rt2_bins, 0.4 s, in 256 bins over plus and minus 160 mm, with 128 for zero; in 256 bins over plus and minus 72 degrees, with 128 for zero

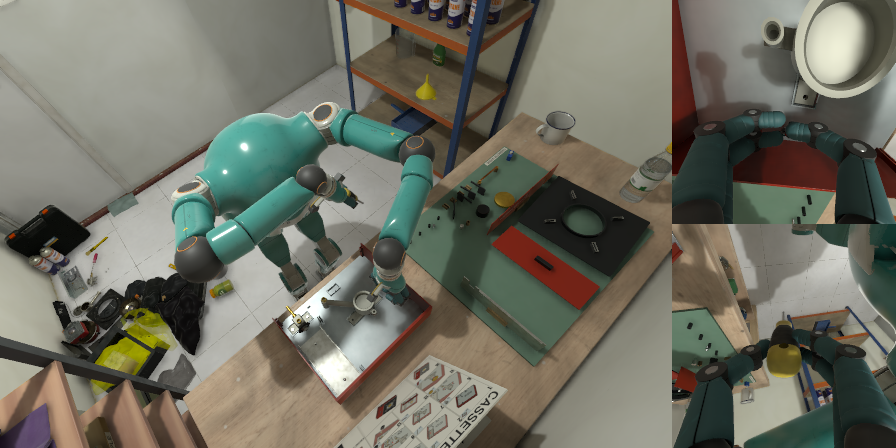R 286 130 163, -20 47 -86, -98 -10 17, 22, tips 0 -21 145, 12 16 146, -12 19 146. L 559 54 43, 0 -1 -100, -98 -18 0, 1, tips 0 11 129, 12 -7 130, -12 -8 131. Base. Camera 836 -186 972, -50 24 -83, 60 79 -13

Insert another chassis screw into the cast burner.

0 133 153 80 131 131 130 240 128 128 128 128 128 128 128 128 128 128 128 128 128 128 128 254 128 128 128 128 128 128 128 128 128 128 128 128
